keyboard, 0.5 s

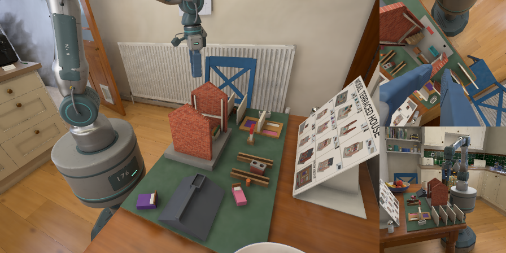R -2 288 786, -1 100 -1, -14 1 99, 24. Base. Camera 1341, -5 57 82, 100 9 0

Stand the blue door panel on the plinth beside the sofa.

> d19 f12 w104 q20
